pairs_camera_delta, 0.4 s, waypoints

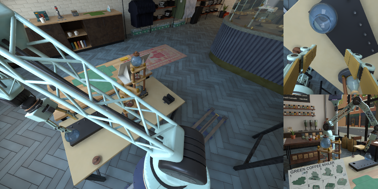R -516 214 766, 37 61 70, 8 -78 63, 82. Base. Camera 1661, 0 -66 -75

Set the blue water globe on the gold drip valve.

position x=-48 y=+52 z=+13 rotation rx=+0.2 ry=-14.4 rz=+16.7 | base forward=+0 left=+0 turn_left=+0.0
